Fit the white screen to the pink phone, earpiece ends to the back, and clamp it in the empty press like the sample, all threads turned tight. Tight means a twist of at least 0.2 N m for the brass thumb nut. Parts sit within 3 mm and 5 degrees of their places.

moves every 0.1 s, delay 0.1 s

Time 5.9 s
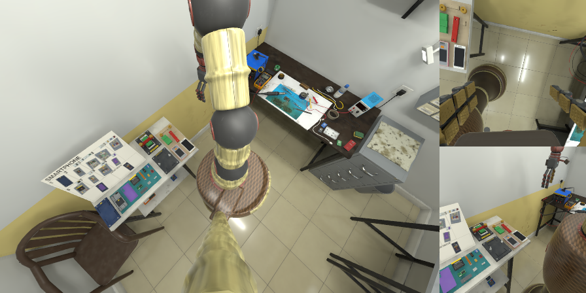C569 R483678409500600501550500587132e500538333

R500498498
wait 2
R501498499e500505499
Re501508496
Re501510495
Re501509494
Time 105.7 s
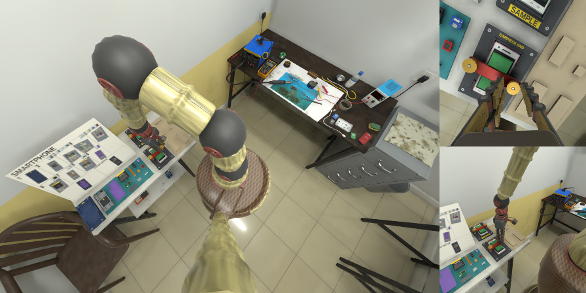C569 R408712334499600500499500600033e457553311

R501499500500440500500
R501498500500440500500
R501498500500440500500
R501498500500440500500
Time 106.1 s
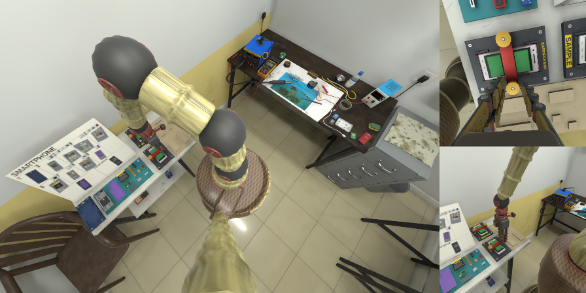C569 R408712334499600500430499571033e457553311

R501498501500440500500
R501499501500440501500
R501499500500440501500
R502498500500442500488
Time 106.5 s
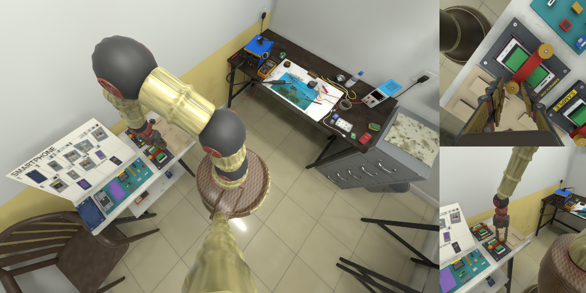C569 R408712334499600500402499480033e457553311

R502498500500452500500
R501499500500465500500
R501499500500481500500
hold
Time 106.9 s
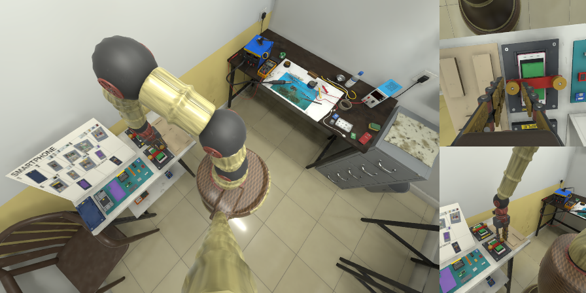C569 R408712334499600500430500429033e457553311

hold
hold
hold
R501498500500500500495
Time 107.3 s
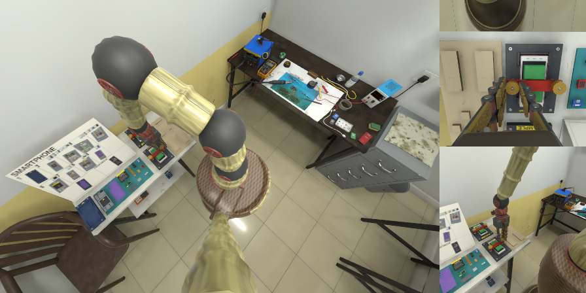C569 R408712333500600500434500425025e457553311

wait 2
R501498500500512501500
R501498500500527501500
R501498500500542500500
R501498500500553500500
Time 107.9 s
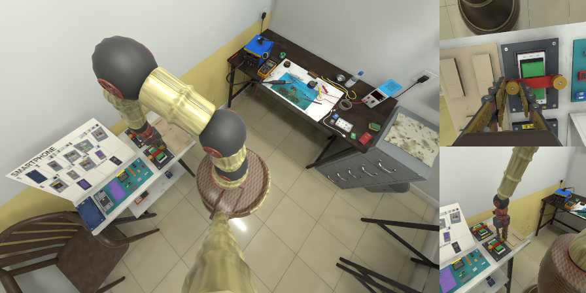C569 R408712333499600500421500438025e457553311

R501498500500559500500
R501498500500560500500
R501498500500560500500
R501498500500561500500
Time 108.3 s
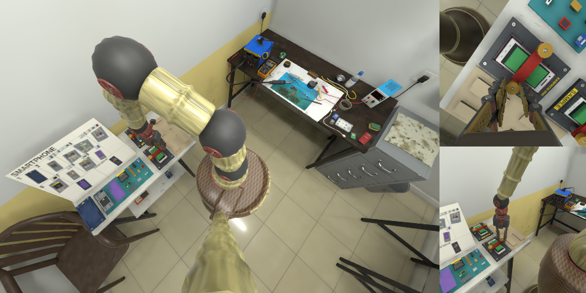C569 R408712333499600500403499526025e457553311

R502498500500561500500
R502498500500560501500
R502498500500560501500
R501498500500560500500
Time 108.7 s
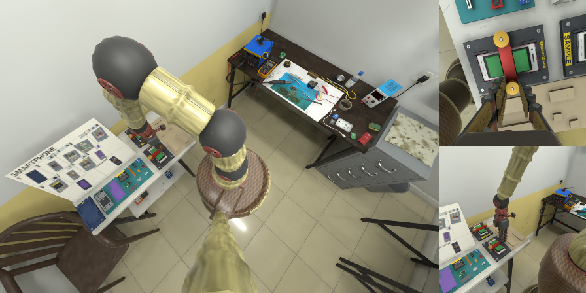C569 R408712334499600500450499586025e457553311

R501498500500561500500
R501498500500561500500
R501498500500560501500
R501498500500560501500
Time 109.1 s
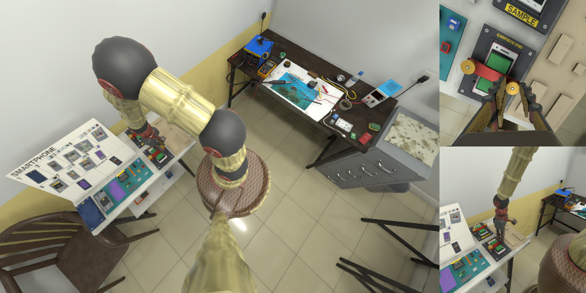C569 R408712334500600501546500589025e457553311

R501498500500560500500
R501498500500560500500
R501498500500561500500
R501498500500561501500
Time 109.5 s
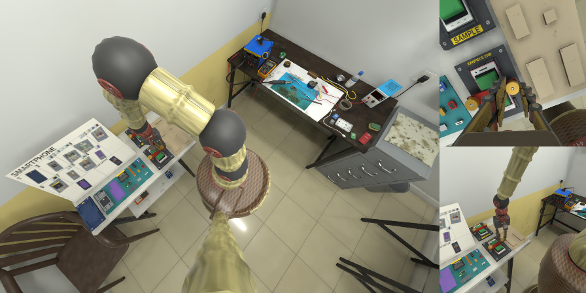C569 R408712334500600501595500532025e457553311

R501498500500560501500
R501498500500560500500
R501498500500560500500
R501498500500560500500
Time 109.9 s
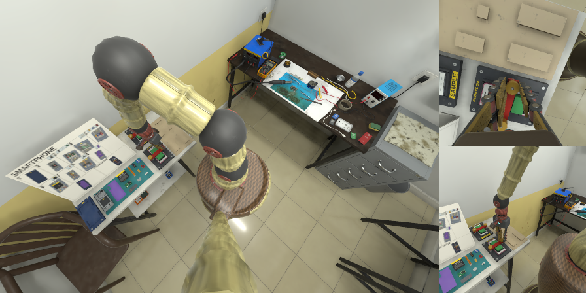C569 R408712334500600500578501438025e457553311

R501498500500561500500
R501498500500559500500
R501498500500548500500
R501498500500535500510
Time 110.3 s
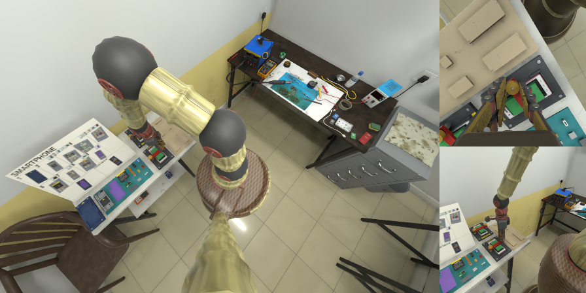C569 R408712334500600500513500401025e457553311

R501498500500518500508
R501498500500504500500
R501498500500488500500
R501498500500474500500
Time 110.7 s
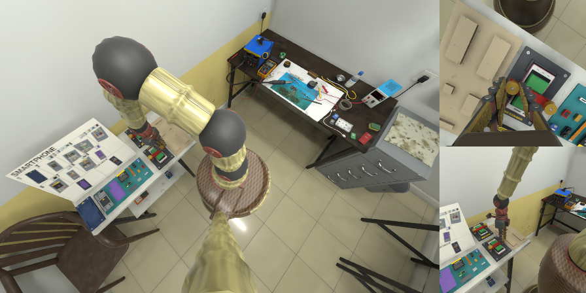C569 R408712333500600500482500402025e457553311

R501498500500458500500
R501499501500447501500
R502499501500442501500
R502498500500441500500
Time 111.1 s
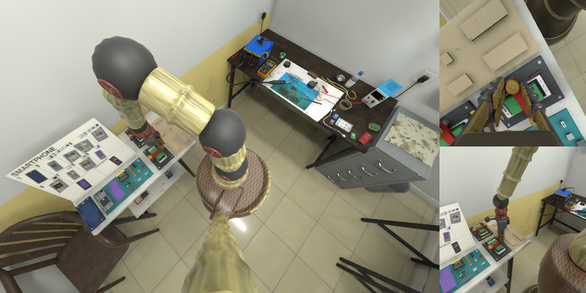C569 R408712334499600500537501407033e457553311

R502498500500440500500
R501499500500440500500
R501499500500440500500
R501499501500440500500
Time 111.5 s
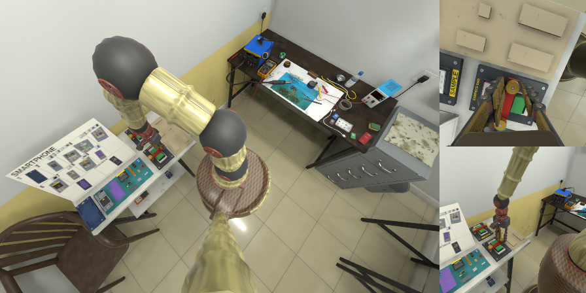C569 R408712334499600500595501469033e457553311

R502498501500440500500
R502498500500440500500
R501498500500441500500
R501499500500441500500
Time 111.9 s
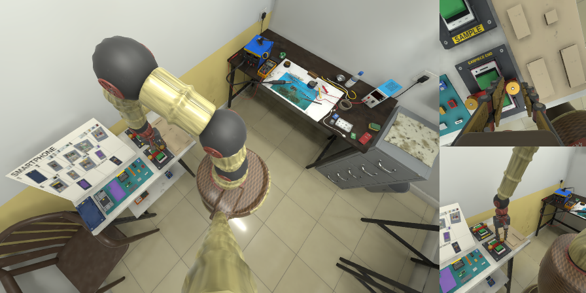C569 R408712334499600500584501554033e457553311

R501499501500440500500
R501499501500440500500
R501498500500440500500
R502498500500442500484
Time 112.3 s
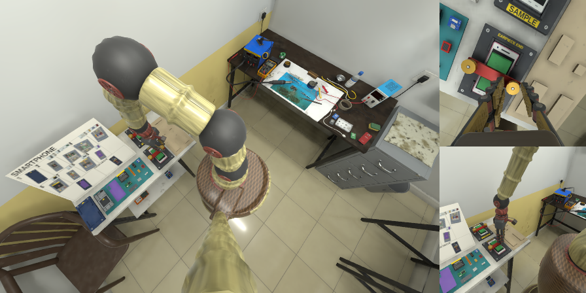C569 R408712334499600500513500599033e457553311

R502498500500453500500
R501499500500466500500
R501499500500481500500
hold
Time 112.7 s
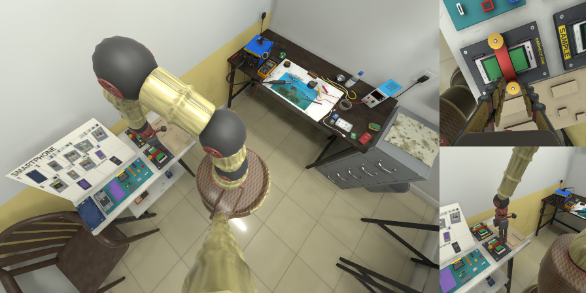C569 R408712334499600500446499584032e457553311

hold
R502498500
hold
hold
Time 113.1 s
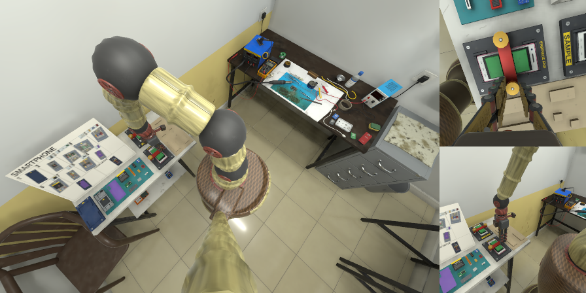C569 R408712334499600500441499581025e457553311

R502498500500512500490
R502498500500525500500
R502498500500540500500
R502498500500551500500
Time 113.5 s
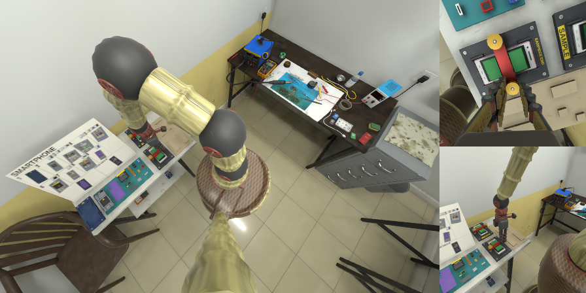C569 R408712334499600500462499593025e457553311

R502498500500557500500
R502498500500558500500
R502498500500558500500
R502498499500559500500
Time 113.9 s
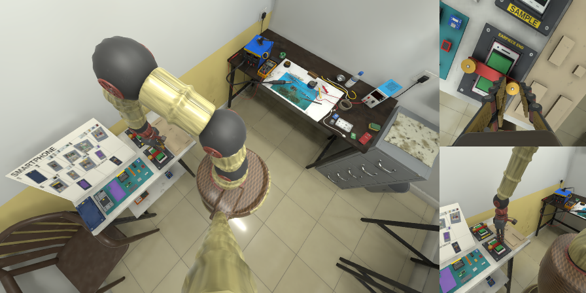C569 R408712334499600500542500591025e457553311

R502498499500559500500
R501498499500558500500
R501498499500558500500
R501498499500558500500
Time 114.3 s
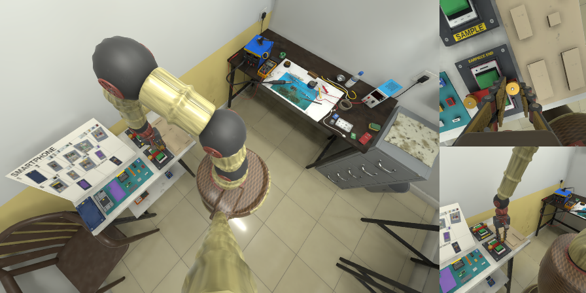C569 R408712333499600500596501529024e457553311

R501498499500558500500
R501498499500558500500
R501498500500559500500
R501498500500557500500
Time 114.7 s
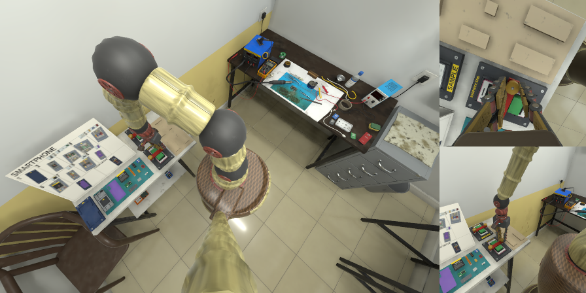C569 R408712334499600500586501448025e457553311

R501498501500546500500
R501498500500531501500
R501498500500516500500
R501498500500506500500
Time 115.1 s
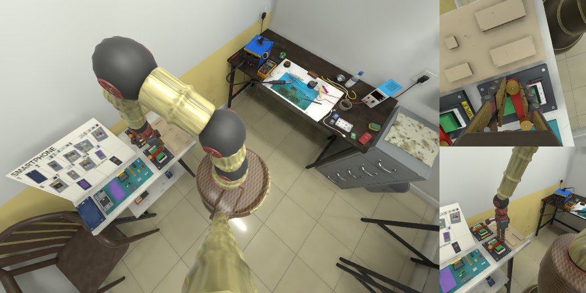C569 R408712333499600500547501412025e457553311

hold
hold
R501498500500525500500
R501498500500544500500
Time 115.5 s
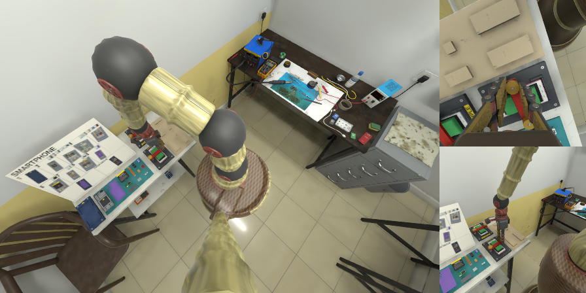C569 R408712333500600500543501410024e457553311

R502498501500535500500
R501498500500514501500
hold
hold
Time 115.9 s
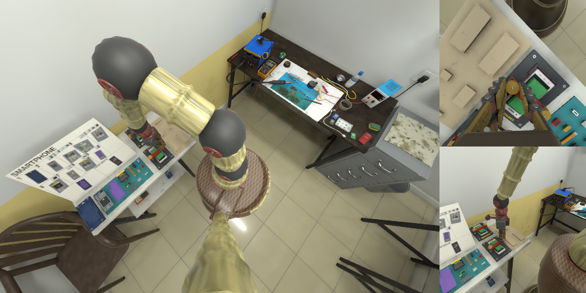C569 R408712333499600500502500400025e457553311

R502498500500501500511
hold
hold
hold
hold
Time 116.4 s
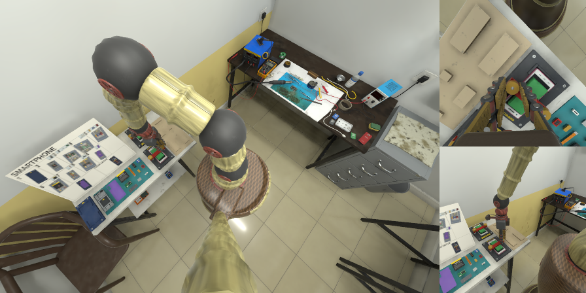C569 R408712333499600500502500400029e457553311

hold
hold
hold
R500483499500492500500
R498468497500481500500
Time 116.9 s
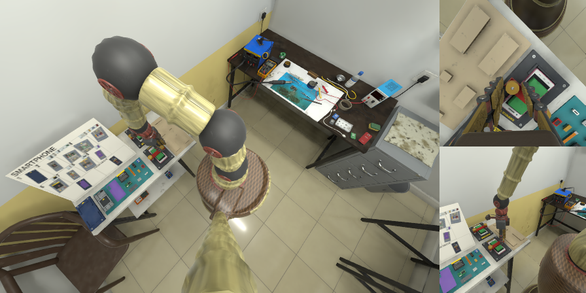C569 R408712334499600500501500400036e457553311

R492465491500465501500
R487473484500451500500
R480484479500445500500
R478493477499444499500
